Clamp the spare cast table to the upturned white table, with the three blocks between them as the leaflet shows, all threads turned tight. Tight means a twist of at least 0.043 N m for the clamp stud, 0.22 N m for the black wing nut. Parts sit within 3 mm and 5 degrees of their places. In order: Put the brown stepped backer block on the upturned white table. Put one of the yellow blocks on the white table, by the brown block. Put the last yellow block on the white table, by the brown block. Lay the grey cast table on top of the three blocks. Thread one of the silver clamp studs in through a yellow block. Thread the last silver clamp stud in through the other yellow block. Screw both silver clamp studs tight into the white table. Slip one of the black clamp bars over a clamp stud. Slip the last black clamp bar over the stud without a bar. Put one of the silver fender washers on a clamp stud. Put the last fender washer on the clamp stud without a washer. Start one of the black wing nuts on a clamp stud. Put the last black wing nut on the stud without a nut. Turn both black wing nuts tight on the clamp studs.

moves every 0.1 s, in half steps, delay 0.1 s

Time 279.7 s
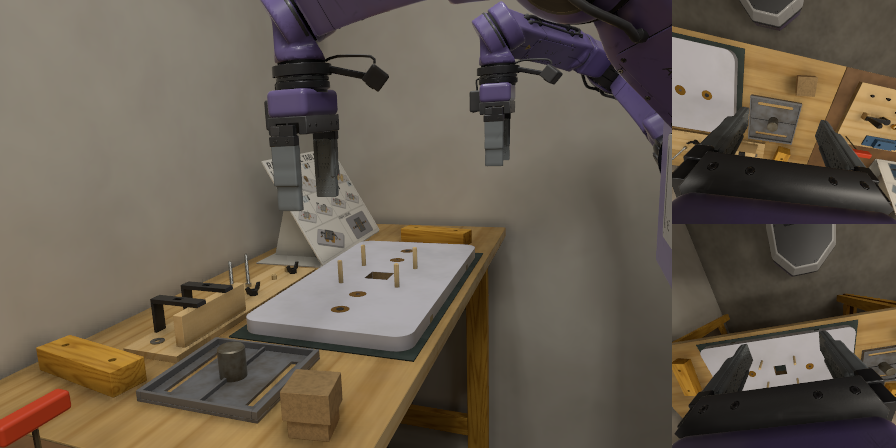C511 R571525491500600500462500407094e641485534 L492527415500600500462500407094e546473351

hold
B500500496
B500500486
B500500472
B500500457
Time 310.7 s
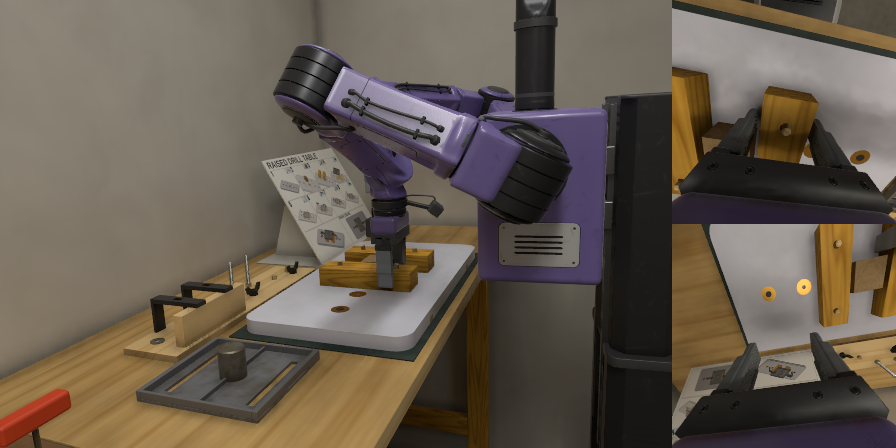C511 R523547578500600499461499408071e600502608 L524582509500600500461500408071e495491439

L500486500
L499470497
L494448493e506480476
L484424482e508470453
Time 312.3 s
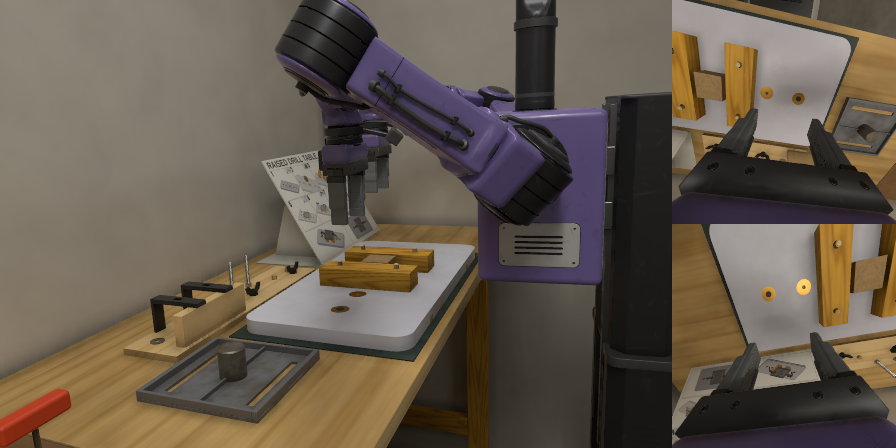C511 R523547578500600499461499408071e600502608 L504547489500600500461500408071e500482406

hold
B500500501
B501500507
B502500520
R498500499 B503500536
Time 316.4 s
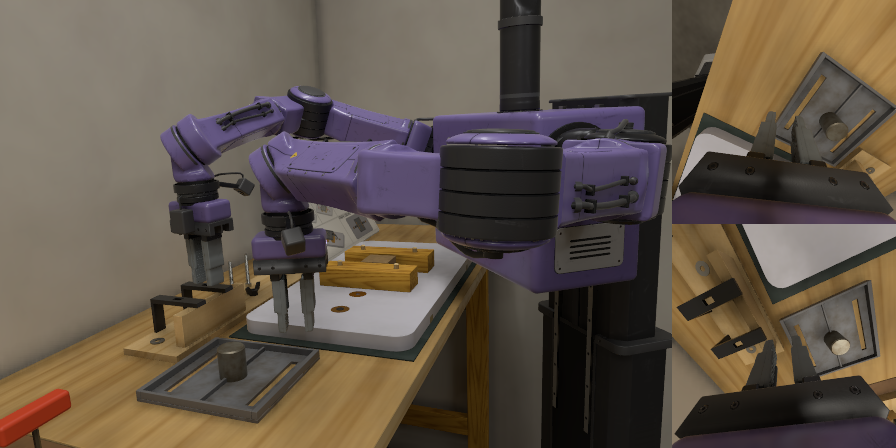C511 R445565458501600500583499444024e486499534 L483573426500600500401500510024e533517359

R462586398499464502500 L483560488500550500500
R474588427499474502500 L492546494
R485576456e504560443 L496528498
R492558479 L500516500
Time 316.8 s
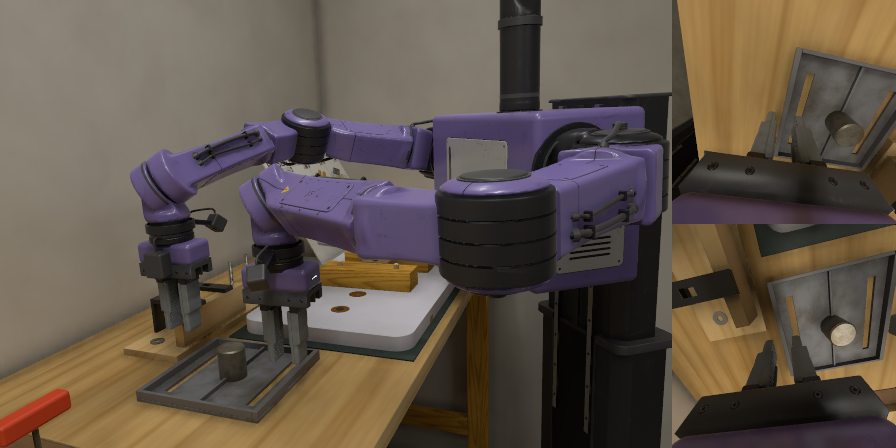C511 R439577443501600500592499460024e485510513 L480582424501600500407501537024e533525359

R496536494
R498518499499498502500
R500508500
hold
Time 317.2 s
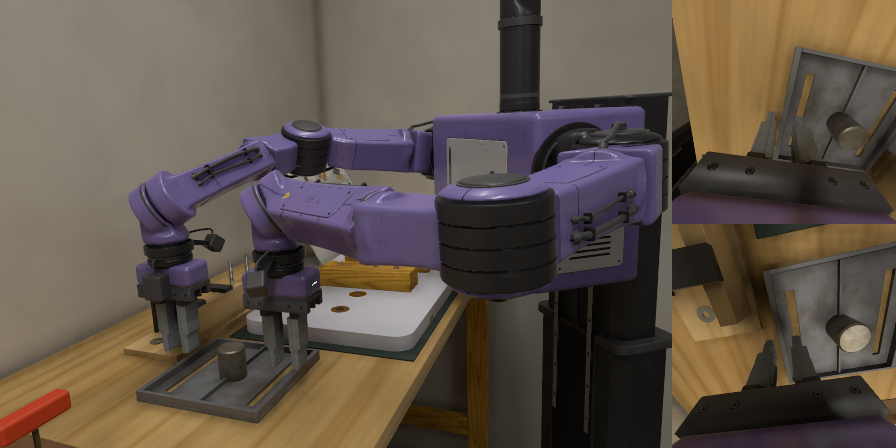C511 R439583441501600500593499462024e485515510 L480584424500600500407500538024e533527359

hold
hold
R497510503 L499516502
R494520504 L498530504
R494532504 L498542504e498528505
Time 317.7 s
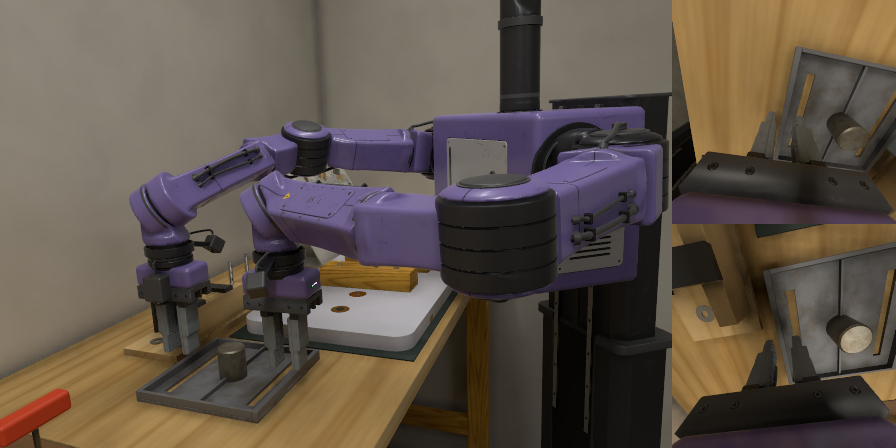C511 R438584441500600500593499463024e485515510 L480584424500600500407500538024e533527359

R496536500 L498542504
R498536499 L499530502
R500530500
R500522500 L500508500
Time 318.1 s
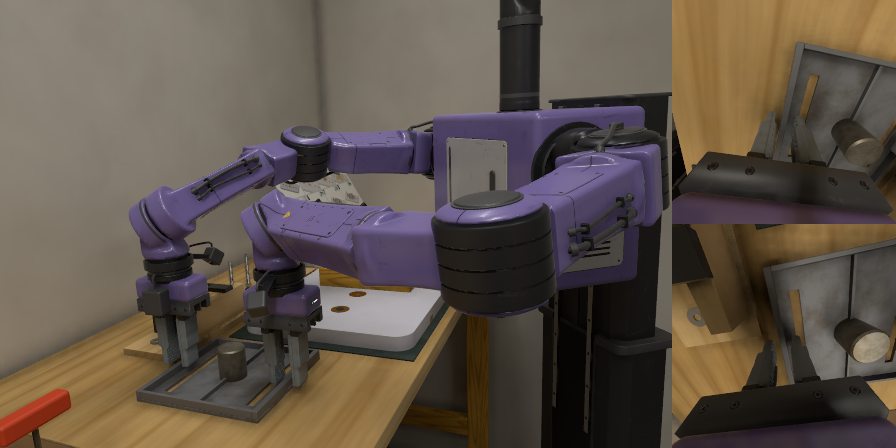C511 R438589442501600500593499463024e485518509 L480590425501600500407500538024e533530360

L500504500
hold
L500502500
R500502500500498500476 L500500500499500502476
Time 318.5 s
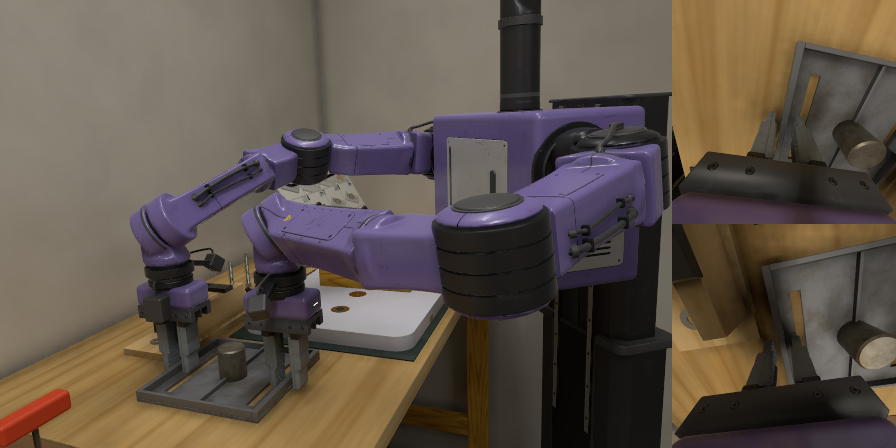C511 R438591442501600500593499462024e485519509 L480591425500600500407500538024e533531360

hold
L500500500
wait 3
R500494500 L500492500500500500500
R499484502 L502482501
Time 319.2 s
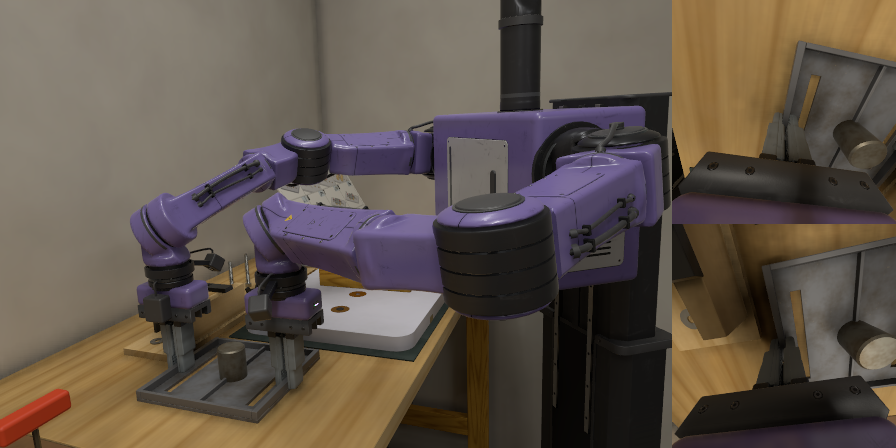C511 R438591442500600500593500463008e485519509 L480591425500600500407500538008e533531360

R506468507500502500500 L504466502500502500500
R513450515500506500500 L510448507500506500500
R534434537499516502500e488448565 L525434513499516502500e502472495
R557422558499526502500 L541422521499526502500
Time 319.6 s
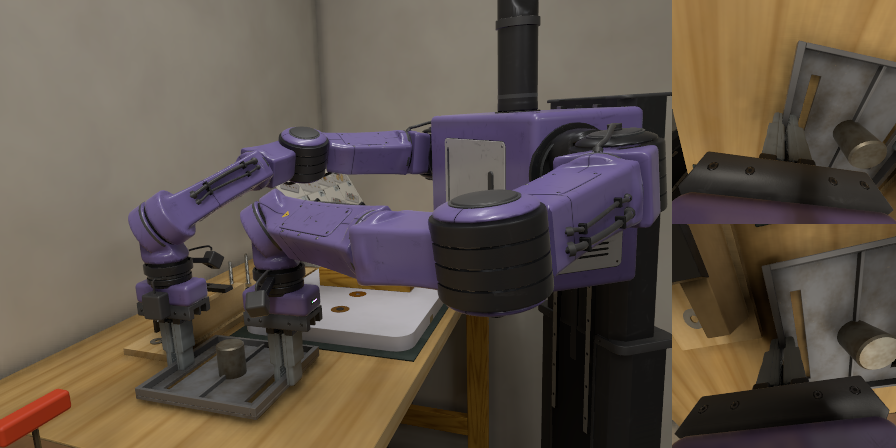C511 R438589442501600500592499462008e485517510 L480589425501600500408501538008e533529360

R575426577500536500500 L549426527499536502500
R583434588500540500500 L554434531502540501500
R591444591500542500500e512430619 L555444533502542501500
R593452590500542500500e520436612 L555452533502542501500
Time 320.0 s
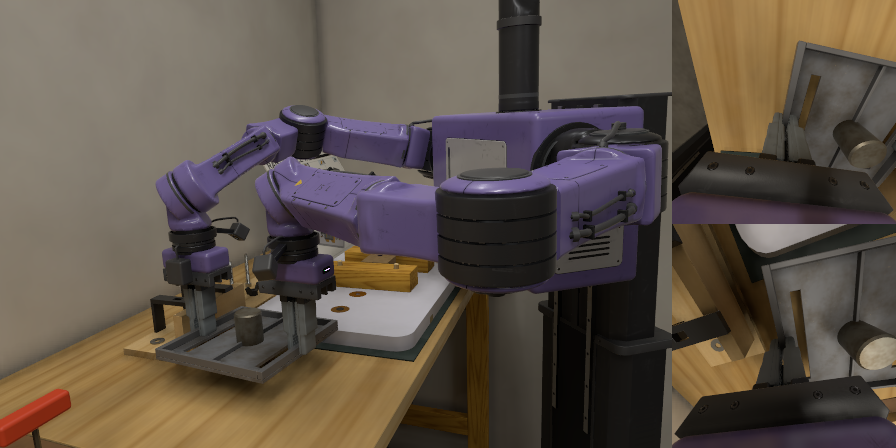C511 R447579451500600500586499448008e484506525 L486579428500600499415501552008e533525359

R596456589500542500500 L555456533502542501500
R597458587500542500500 L553458534502542501500
R599460586500542500500 L552460536502542501500e492496507
R600460584500542500500e544454592 L549462537502542501500e491494509
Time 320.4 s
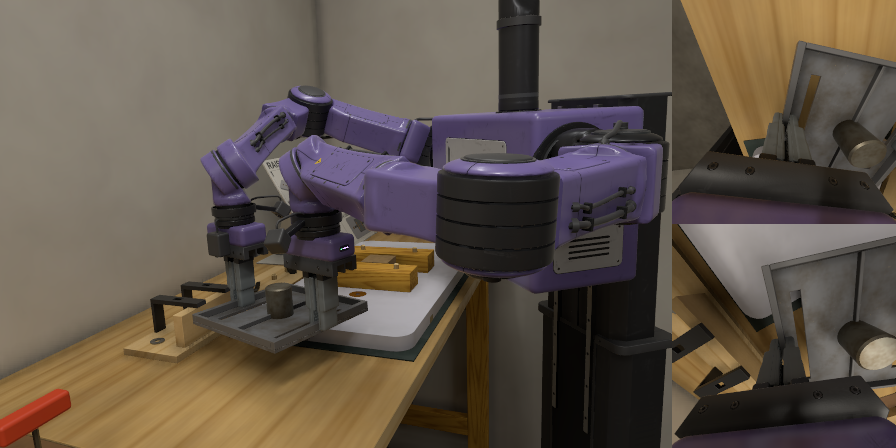C511 R461573464500600499572499431008e487497541 L494573433500600500428500569008e533522359

R601462583500542500500 L548462539500542500500
R600464580501542498500 L546464538500542500500
R593466572501538498500 L541466536500538500500
R581470563501534498500 L535470533502534501500
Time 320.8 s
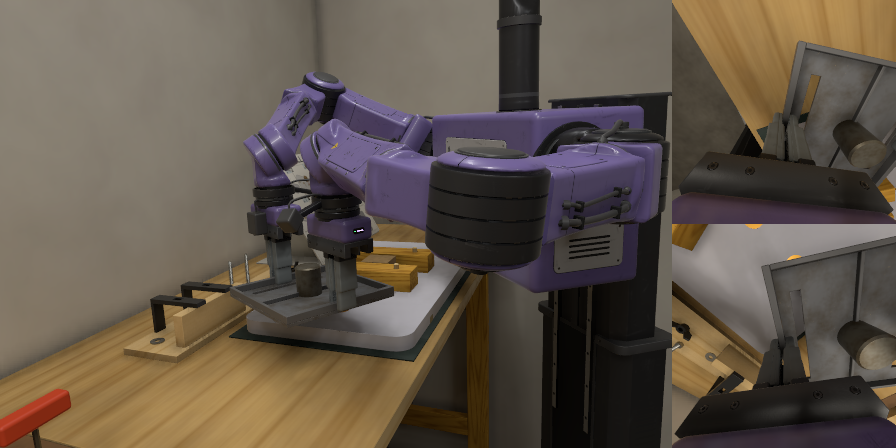C511 R475569476500600499555499416008e494490555 L501568438500600500445500584008e531521361

R563476546500526500500e537486549 L528476526502526501500
R544480533500518500500 L519482517502518501500
R527486519 L511486509
hold
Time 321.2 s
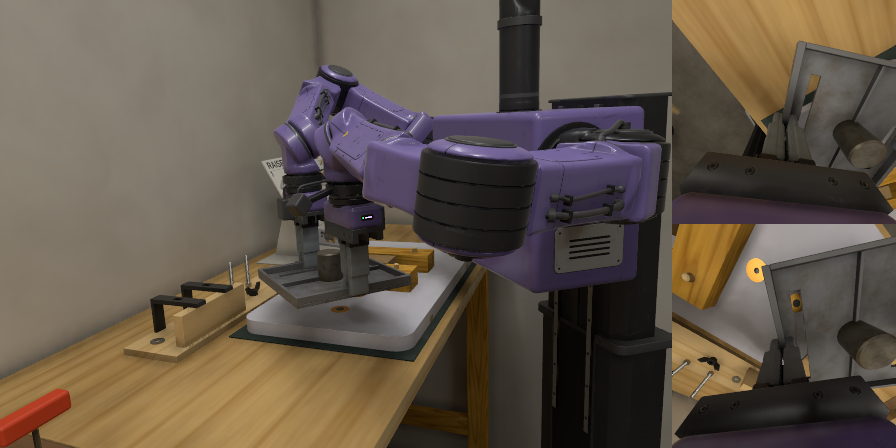C511 R486565484500600499541499409008e501487564 L505565443500600500459500591008e529519363

hold
hold
hold
hold
B500500494
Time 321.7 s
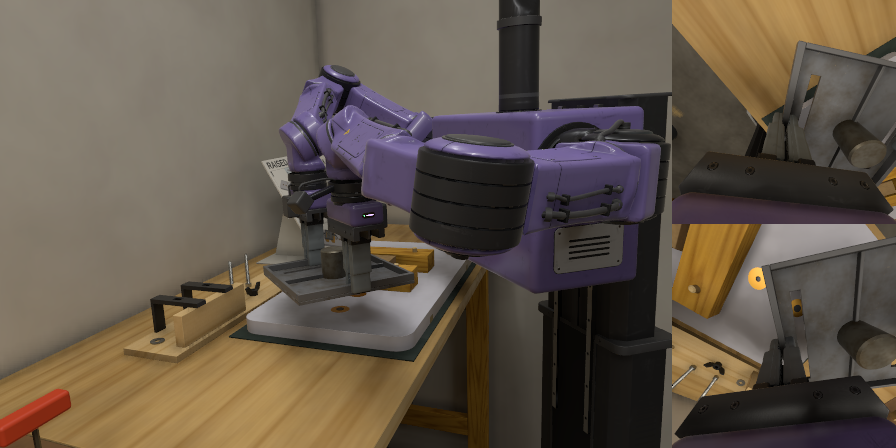C511 R488565485501600499539499408008e502487565 L506565444501600500461500592008e529518363

B500500484
B499500471
R500494504500500500500 L501492503499500502500 B499500459
B499500448
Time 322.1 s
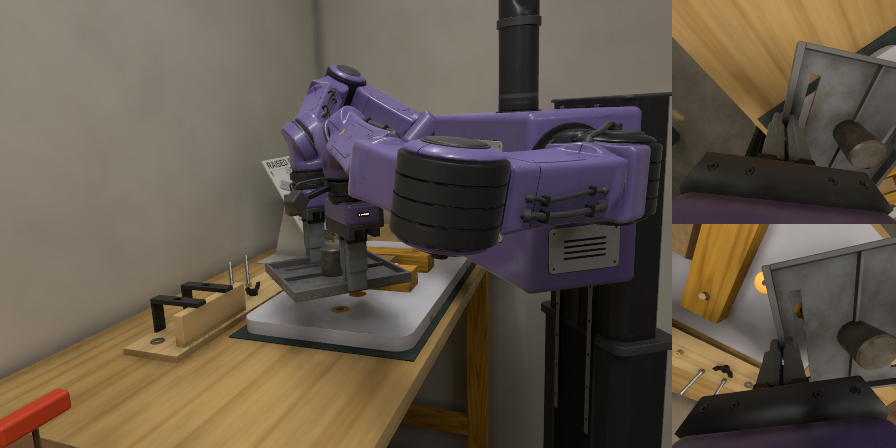C511 R488565490501600499534499406008e505487568 L504565447501600500466500594008e525518366

R502494505 B499500439
B498500431
R503494503 L502494501 B498500425
B498500420
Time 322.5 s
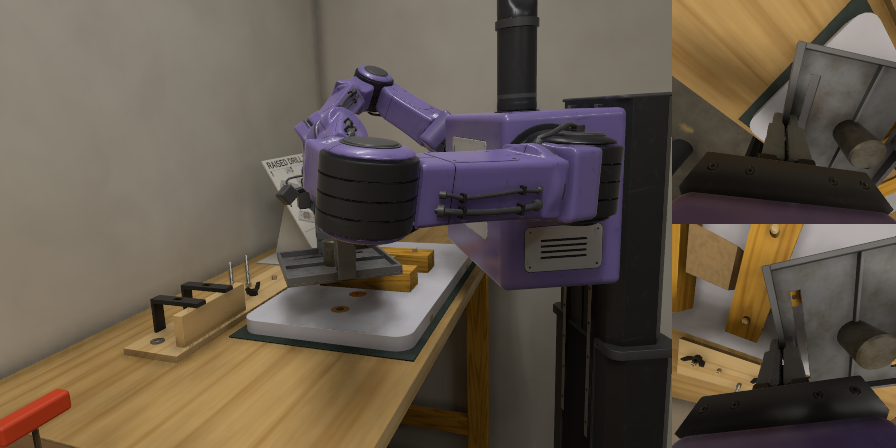C511 R492565505500600499520499402008e522487581 L502565460501600500480501598008e508518377

B499500417
B499500415
B498500415
B498500418
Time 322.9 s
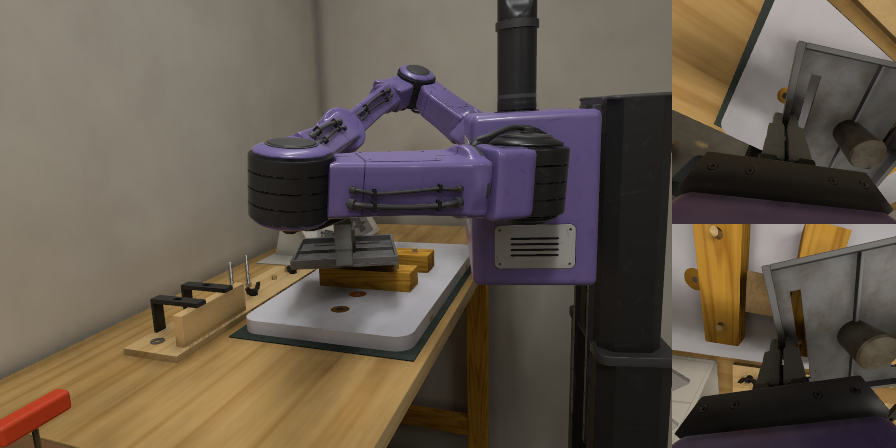C511 R502565526500600499497499400008e549487593 L501565480500600500504500600008e489518398

B498500422
B499500429
B499500436
B499500446
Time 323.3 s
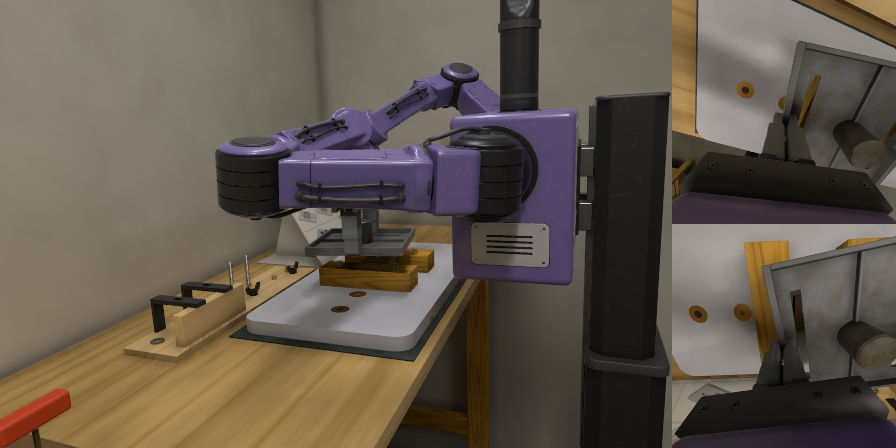C511 R518565545500600499473499404008e576487598 L506565501500600499528501596008e475518421

B499500456
R501492498 B499500467
L501492494 B499500479
R499492497 B499500491
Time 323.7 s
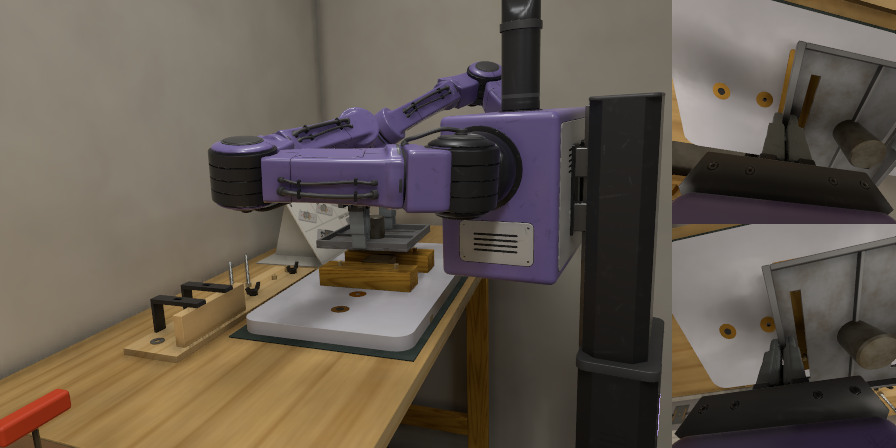C511 R527565552499600499462499408008e593487598 L510565510500600499539501592008e469518437

hold
L498494495
hold
hold
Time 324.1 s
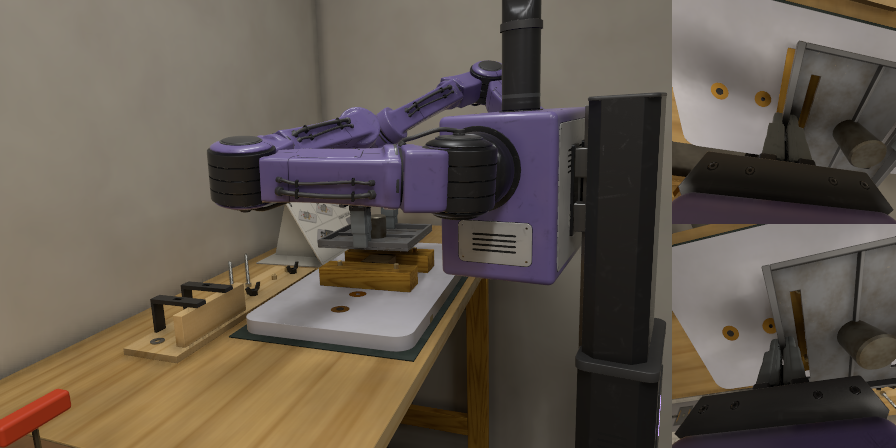C511 R527565552500600499461499408008e595487598 L510565510500600500539500592008e469518438

hold
R503504493 L503502493500500500500
R501512487 L501512487
R501522483500500500500 L501522483
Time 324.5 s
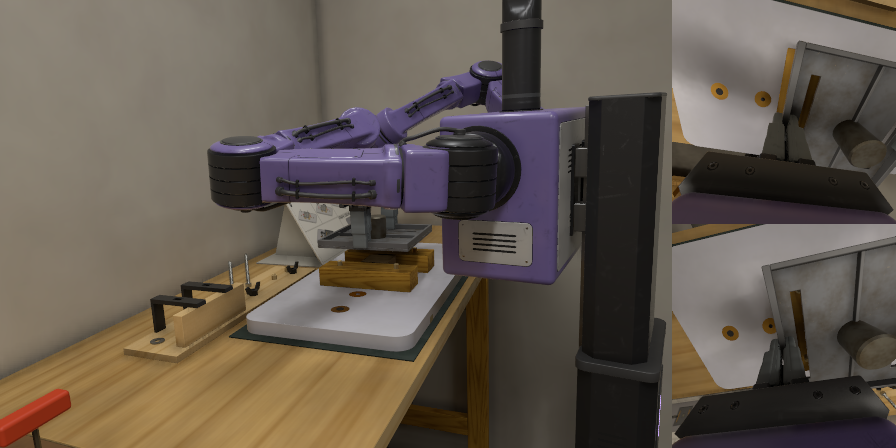C511 R527565552500600499461499408008e594487598 L510565510500600499539500592008e469518438

R501526483 L501526483
R501528487 L501526487
R501526492 L504524491
R502522496 L502520496
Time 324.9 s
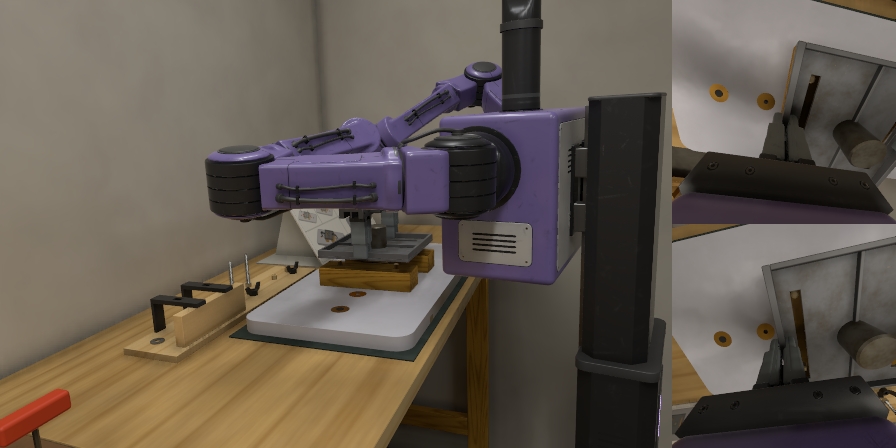C511 R527570550500600499461499408008e591487598 L510570508500600499539501592008e468521436

R503518497 L503518497
R503516497 L503516499e499522497
R502516496 L502514496e502522501
L501508498e499514497
